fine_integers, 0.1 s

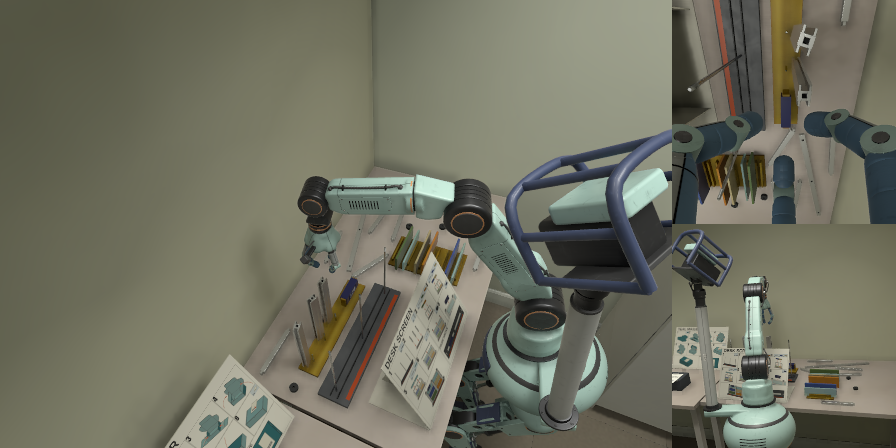R 530 32 336, -1 -1 -100, 77 -64 0, 37, tips 0 -27 147, 23 13 146, -23 13 146. Base. Camera 229 728 1266, 24 -65 -72, -96 -27 -8
53005,3152,33554,28441,13238,-163,3711,0,-2703,14665,2285,1309,14611,-2283,1307,14611,0,0,0

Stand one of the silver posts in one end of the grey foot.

53687,4158,33254,29436,10982,-45,3772,0,-2729,14674,2320,1321,14622,-2318,1319,14622,-22,26,0
